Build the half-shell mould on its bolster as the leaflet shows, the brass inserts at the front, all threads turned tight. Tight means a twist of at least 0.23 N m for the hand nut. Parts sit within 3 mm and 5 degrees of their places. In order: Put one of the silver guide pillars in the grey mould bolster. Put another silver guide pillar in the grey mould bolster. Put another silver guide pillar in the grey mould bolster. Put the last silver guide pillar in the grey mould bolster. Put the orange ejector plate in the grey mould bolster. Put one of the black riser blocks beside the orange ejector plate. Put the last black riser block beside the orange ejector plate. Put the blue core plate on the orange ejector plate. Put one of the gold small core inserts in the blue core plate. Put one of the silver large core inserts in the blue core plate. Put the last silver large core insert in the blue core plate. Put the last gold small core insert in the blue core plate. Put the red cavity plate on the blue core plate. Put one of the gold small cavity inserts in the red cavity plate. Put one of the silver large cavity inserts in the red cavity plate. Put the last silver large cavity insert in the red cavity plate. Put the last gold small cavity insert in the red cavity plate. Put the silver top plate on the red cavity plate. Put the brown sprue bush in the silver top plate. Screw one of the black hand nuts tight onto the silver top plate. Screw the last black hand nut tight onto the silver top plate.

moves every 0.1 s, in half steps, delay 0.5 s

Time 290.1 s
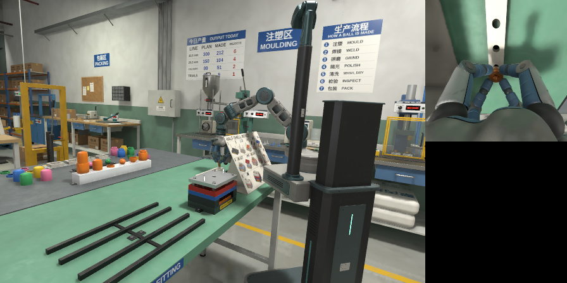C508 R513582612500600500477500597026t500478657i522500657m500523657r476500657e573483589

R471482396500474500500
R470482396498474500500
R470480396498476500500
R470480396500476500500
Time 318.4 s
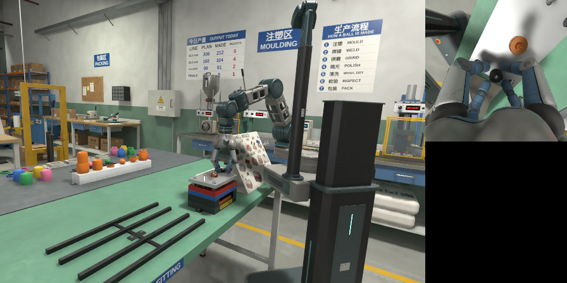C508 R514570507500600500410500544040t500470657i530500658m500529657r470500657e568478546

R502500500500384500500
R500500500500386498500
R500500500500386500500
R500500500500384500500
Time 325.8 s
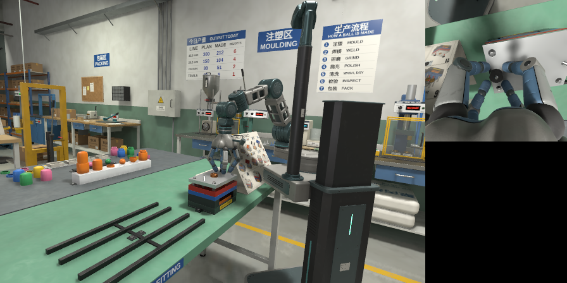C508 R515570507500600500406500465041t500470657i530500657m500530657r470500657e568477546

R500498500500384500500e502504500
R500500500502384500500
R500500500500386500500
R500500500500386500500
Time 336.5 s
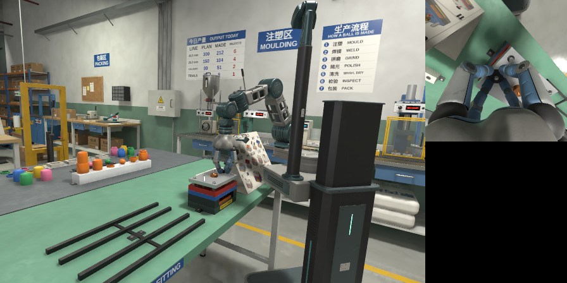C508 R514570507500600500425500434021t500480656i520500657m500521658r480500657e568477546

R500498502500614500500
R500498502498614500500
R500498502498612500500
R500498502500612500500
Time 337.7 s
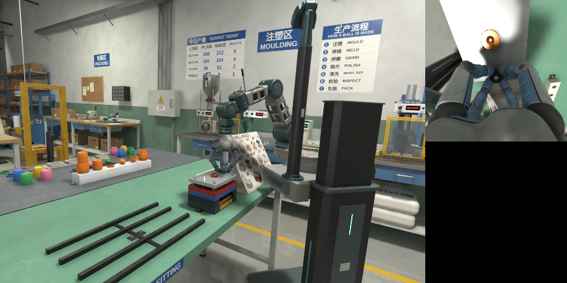C508 R514571506500600501511499599021t500480656i520500657m500521657r480500657e569479546

hold
hold
hold
Rt500510495i483501491m500482491r517501491
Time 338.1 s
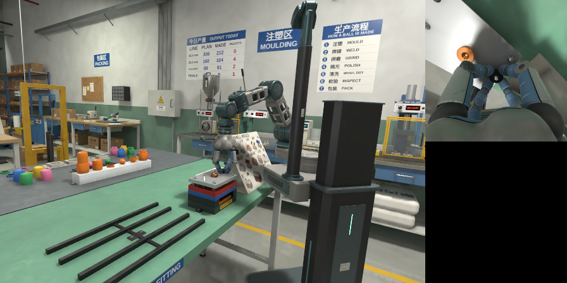C508 R514571506501600500566500575021t500480656i520500657m500521658r480500657e568479546

Rt500499500i499500500m500499500r499500500
Rt500498500i502500500m500502500r498500500
Rt500496500i504500500m500504500r496500500
Rt500492500i508500499m500509499r492500499
Rt500491500i508500499r492500499
Rt500495501i506500500m500505500r494500500
Ri502500500r498500500
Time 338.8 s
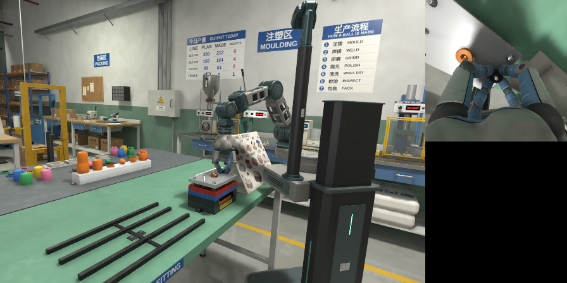C508 R514570507501600500566500575024t500479657i521500658m500522658r478500658e569479546

R500492500
R500480500
R493462503500496500500
R480446509500492500500
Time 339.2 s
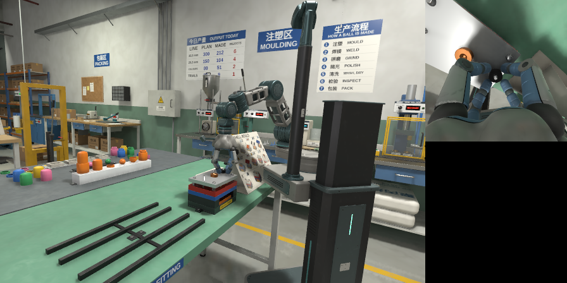C508 R514570507501600500566500575040t500470657i529500657m500530657r471500657e569479546

R456452522500482500500
R428476535500472500500
R412500547500464500500
R411510553500460500500
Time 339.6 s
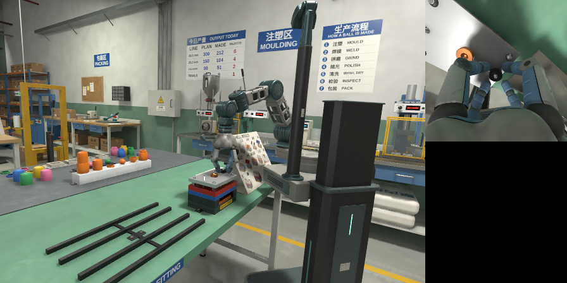C508 R514568507500600500566500575041t500470658i530500657m500530658r470500657e569478547

R426512561500458500500
R448512573502460502500
R473512585502460502500
R497510595500460502500
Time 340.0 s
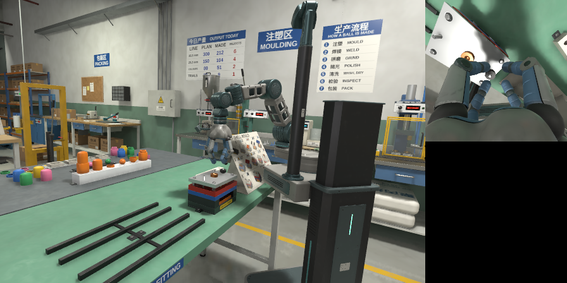C508 R503560512500600500554500584041t500470658i530500657m500530658r470500657e562480548

R514510603500460500500
R524510607500460500500
R530510608500460500500e540498553
R532510610500458500500e539496551
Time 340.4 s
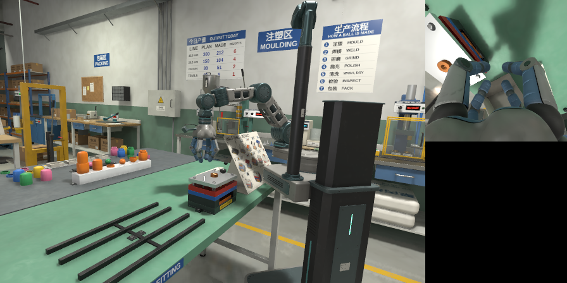C508 R490563526500600500527500596041t500470658i530500657m500530658r470500657e555483553

R531510612500458500500e535498550
R530510610500460500500e531498547
R530510608500460500500e529498545
R530510610502460500500
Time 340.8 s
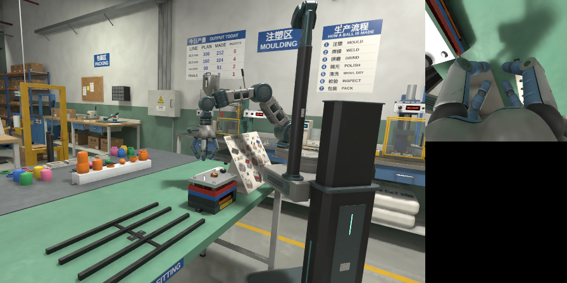C508 R493565547500600500498500600041t500470658i530500657m500530658r470500657e562482563

R530510610502460500500
R530512610500460500500
R530512610500458500500
R530510610500458500500
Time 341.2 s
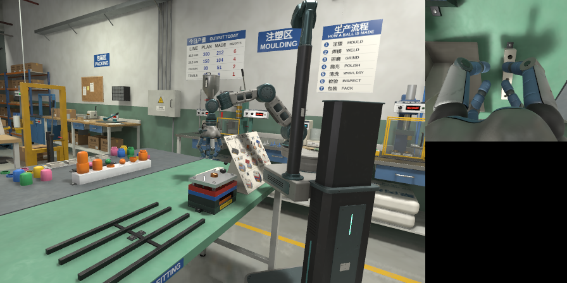C508 R500567573500600500466500594041t500470658i530500657m500530658r470500657e569481574

R532510608502460500500
R530510610502460500500
R530510610502460498500
R530510610500460498500
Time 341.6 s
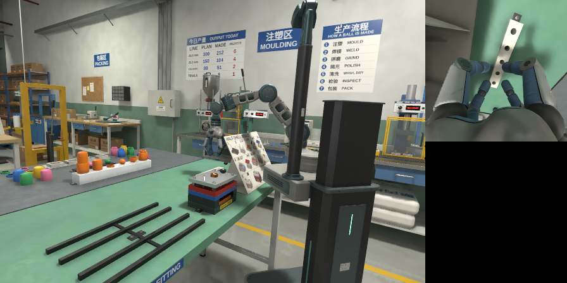C508 R505569593500600500443500582041t500470658i530500657m500530658r470500657e573482583

R530510610500460500500
R530512610500460500500
R530512610502460500500e505536549
R530510608502458500500
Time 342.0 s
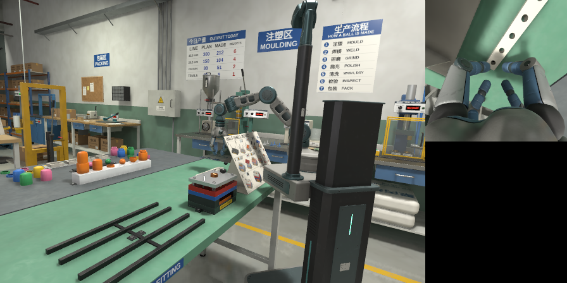C508 R512571616500600500422500562041t500470658i530500657m500530658r470500657e576484592

R530510606502460500500
R525508599502464500500
R520508580502470500500
R514506555502480500500
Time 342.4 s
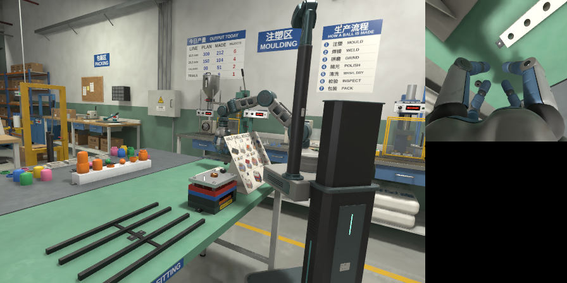C508 R519574642500600500406500534041t500470658i530500657m500530658r470500657e576490603

R508504530502488500500
hold
hold
hold
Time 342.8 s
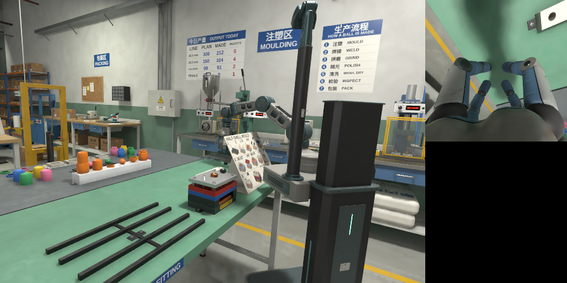C508 R525576662500600500400500509041t500470658i530500657m500530658r470500657e576498613

hold
R500500500
hold
hold
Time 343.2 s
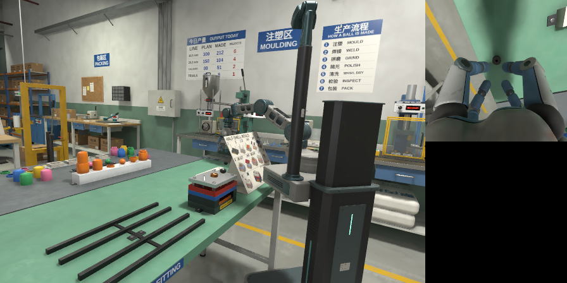C508 R525577666500600500400500503041t500470658i530500657m500530658r470500657e576499615

R500510500t500498500i503500501m500502500r498500501
R500526498
R500550498498500500500i502500500r498500500
R500570498i501500500
R500582500
R500578500
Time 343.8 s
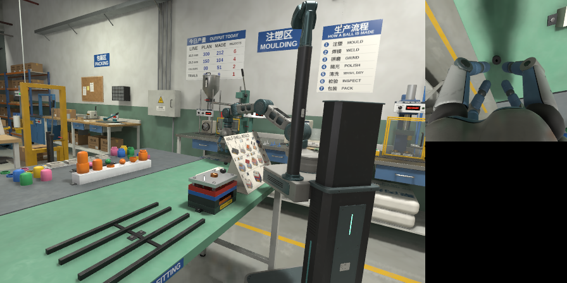C508 R525578666500600501400500503043t500469658i531500657m500531658r469500658e576499615

R502558498
R502536498e499522506
R500516500
hold
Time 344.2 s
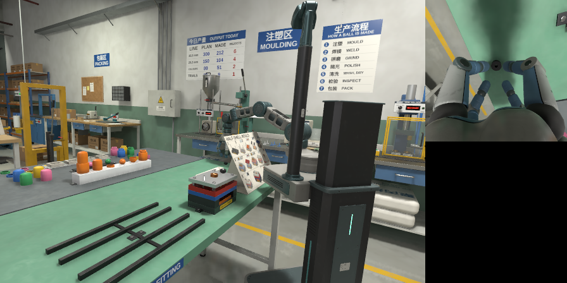C508 R525590665500600500400500503045t500468658i532500658m500532658r468500657e574504617

R500500500
hold
hold
Rt500513500i488500500m500487500r512500500
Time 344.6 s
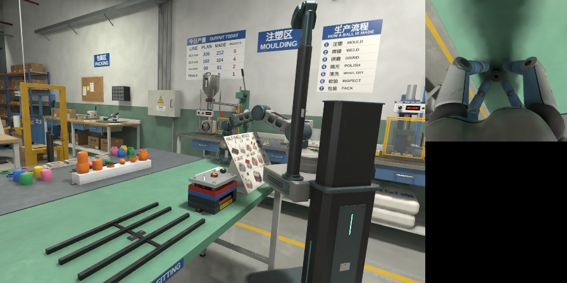C508 R526599665500600500400500503045t500468658i532500658m500532658r468500657e574509618

hold
Rt500512500i487500500m500487500r512500500
Ri494500500r505500500
Rt500505497i495500497m500492496r505500497
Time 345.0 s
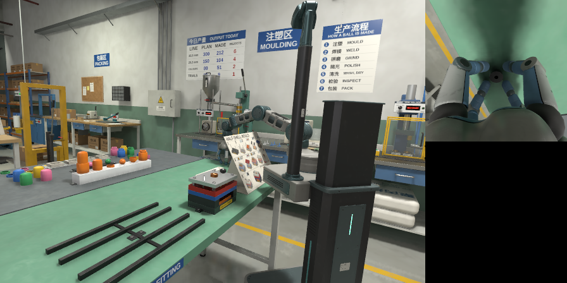C508 R526599665500600500400500503045t500468658i532500658m500532658r468500657e574509618

Rt500512493i484500491m500481490r516500491
R498494500t500516491i478500488m500476486r522500488
R498480498i480500489r521500489
R492468487500494500500t500518491i475500486m500472484r525500486
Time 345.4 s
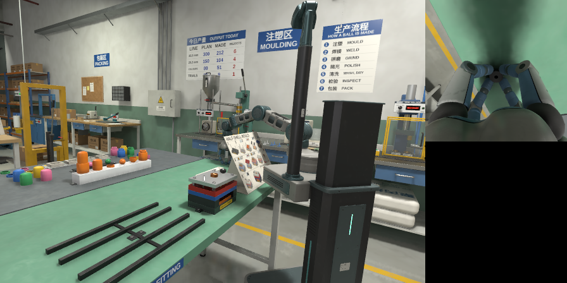C508 R526599665500600500400500503024t500479659i522500659m500522659r478500658e574509618

R481460467500484500500t500519490i474500485m500471483r526500485
R468460444500474500500m500471482
R457470427500468500500
R452480416500462500500
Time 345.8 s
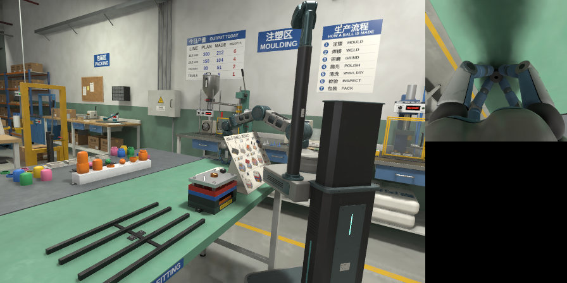C508 R525597665500600500400500503022t500480657i520500657m500521658r479500657e574508617

R449484413498460500500
R449484413498460500500i474500484m500470482r527500484
R449484413500460500500
R451484413500460500500
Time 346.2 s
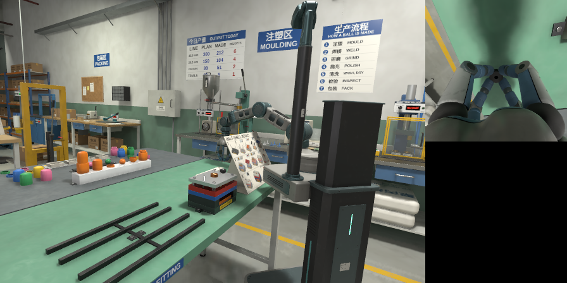C508 R518590653500600500401500484021t500480657i520500657m500521658r479500657e573502611

R449484413500462500500
R450484415498462500500e473498463
R451484413498460500500e473502463
R453484414500460500500
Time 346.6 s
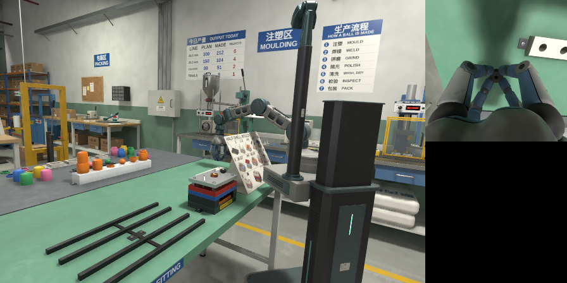C508 R509587637500600500409500459021t500480657i520500657m500521658r479500657e568498603

R451484413500460500500
R453484412500462500500
R459484413500462500500
R465484412500462500500
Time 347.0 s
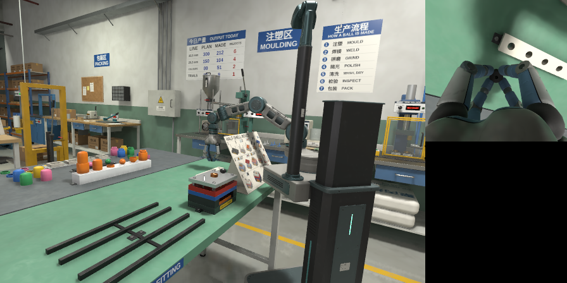C508 R498584619500600499424500435021t500480657i520500657m500521658r479500657e562497594

R471484411500460500500
R478484408500460500500
R486482407498460500500
R492482406498462500500e496496461
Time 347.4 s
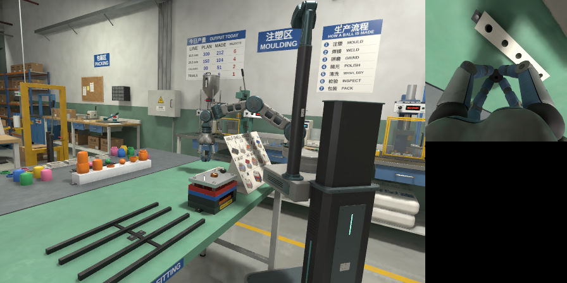C508 R489581601500600500445500417021t500480657i520500657m500521658r479500657e556496586

R496484406500462502500
R503484405500462502500
R507482402500460500500
R511484401500460500500
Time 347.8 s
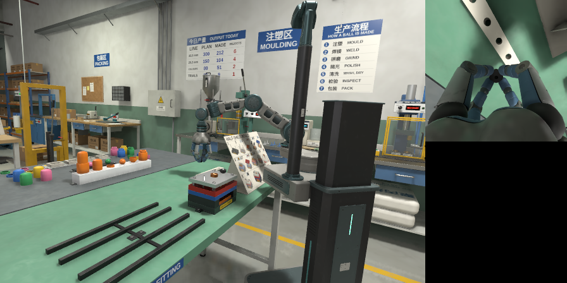C508 R483577579501600500474500403021t500480657i520500657m500521658r479500657e553494577

R513484401498460500500
R515484403498462500500
R513482403500462500500m499470481
R513484401500460500500
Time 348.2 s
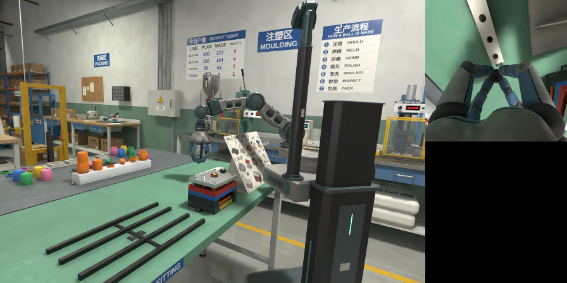C508 R484573559500600500502500400021t500480657i520500657m500521658r479500657e554492568

R513484401500460500500e499504457
R513484403500462500500
R513482401500462500500
R511482401500460500500
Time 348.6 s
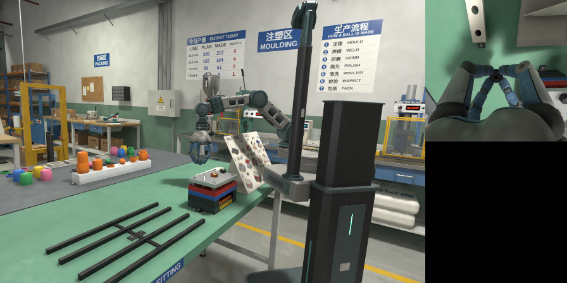C508 R486571541500600500527500404021t500480657i520500657m500521658r479500657e555490559

R511484401498460500500
R513484403498462500500
R513484403500462500500
R513484401500460500500
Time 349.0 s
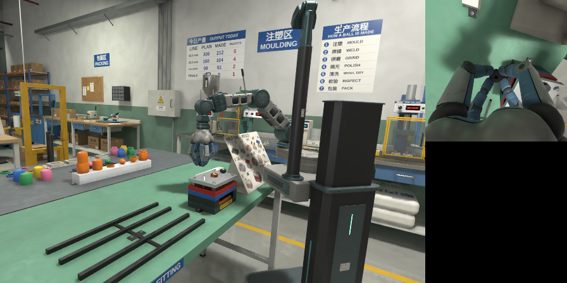C508 R489567518500600500556500417021t500480657i520500657m500521658r479500657e554490549

R513484401500460500500m499469481
R512484407500464500500
R511486417500468500500
R510492435500474500500
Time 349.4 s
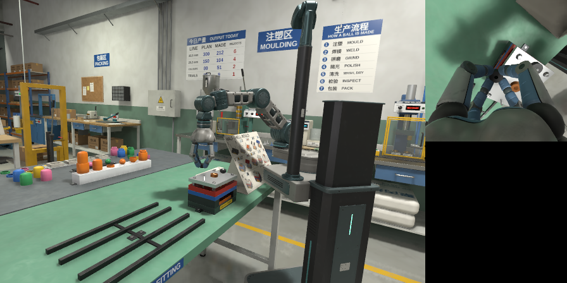C508 R492563498500600500577500436021t500480657i520500657m500521658r479500657e552490539

R506502460498484500500
R503506482498492500500
R501504496
hold
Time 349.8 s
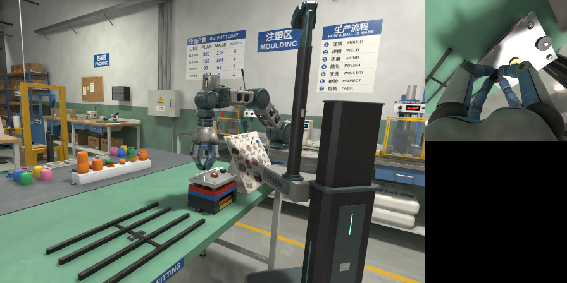C508 R494560479500600500591500457021t500480657i520500657m500521658r479500657e548492527

hold
Rm499469481
Rm499469481
Rm499469481
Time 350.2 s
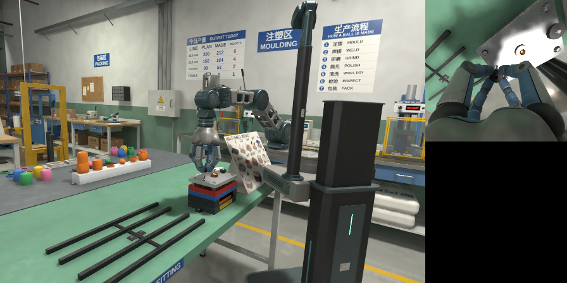C508 R495561475501600499593499463021t500480657i520500657m500521658r479500657e547493524

Rm499469481
Rm499469481
R500500500m499469481
R500506500502500502500m499469481
R500512500m499469481
R502518500i474499485m499469480r527499484
R500520500502500500500i474499485m499469480r527499484e501514496
R500518500i474499485m499469480r527499484
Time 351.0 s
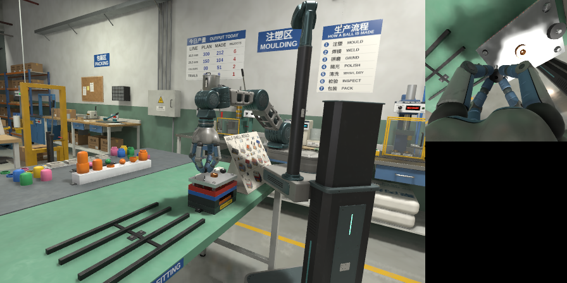C508 R494561475500600499593499462021t500480657i520500657m500521658r479500657e547493524

R500514500i474499485m499469481r527499484
Rm498469481r527499484
Ri474499485m498469480r527499484
Ri474499485m498469480r527499484
